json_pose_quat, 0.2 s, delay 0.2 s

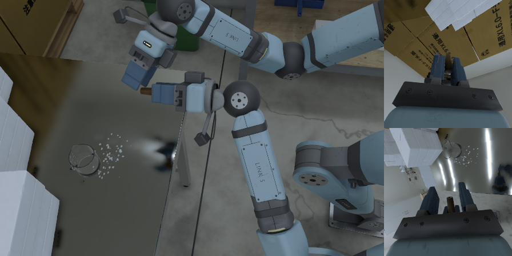R 700 -67 960, 44 61 -66, -7 -71 -70, 43. L 647 -48 948, 100 -3 -9, 9 71 70, 16. Camera 475 363 1550, 13 -48 -87, -98 -17 -5
{"right": {"position": [0.700, -0.067, 0.960], "rotation": [0.365, -0.903, 0.118, -0.195], "gripper": 0.043}, "left": {"position": [0.647, -0.048, 0.948], "rotation": [0.627, 0.293, 0.679, 0.246], "gripper": 0.016}}

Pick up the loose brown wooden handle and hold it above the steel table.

{"right": {"position": [0.718, -0.040, 0.939], "rotation": [0.275, -0.934, 0.057, -0.220], "gripper": 0.061}, "left": {"position": [0.626, -0.004, 0.950], "rotation": [0.637, 0.346, 0.677, 0.129], "gripper": 0.011}}
